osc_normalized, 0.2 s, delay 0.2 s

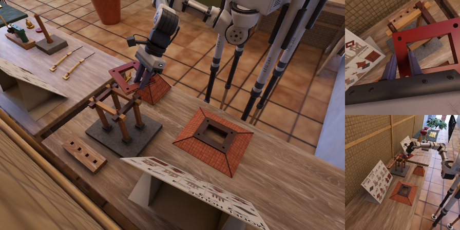R 772 -50 294, 54 -8 -84, -15 -99 0, 27. Base. Camera 1051 418 776, -43 -45 -78, -73 69 0

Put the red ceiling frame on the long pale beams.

[0.140, -0.014, -0.042, -0.001, 0.005, 0.204, 1.00, 0.000, 0.000, 0.000]
